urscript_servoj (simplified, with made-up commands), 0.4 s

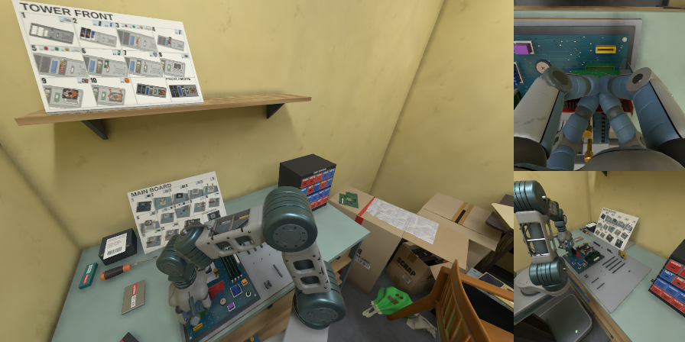R joints 57 -113 14 112 1 54 10, 349 154 100, 1 1 -100, 70 72 1, 0, tips 0 -9 155, 9 0 156, 0 9 156, -9 0 156. Torso joints 590. Base. Camera 19 118 739, 76 -44 -48, -50 -87 0
servoj([0.9906, -1.9729, 0.2378, 1.9517, 0.0088, 0.9424, 0.1779])
rq_move(255)
set_thumb([0.000, -0.009, 0.155])
set_index([0.009, 0.000, 0.156])
set_middle([0.000, 0.009, 0.156])
set_ring([-0.009, 0.000, 0.156])
set_torso([0.590])
set_base([0.000, 0.000, 0.0000])

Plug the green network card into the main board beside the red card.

servoj([0.9908, -1.9727, 0.2472, 1.9589, 0.0081, 0.9256, 0.1781])
set_thumb([0.000, 0.025, 0.127])
set_index([-0.038, 0.000, 0.104])
set_middle([0.000, -0.038, 0.104])
set_ring([0.037, 0.000, 0.105])
set_base([0.000, 0.000, -0.0002])
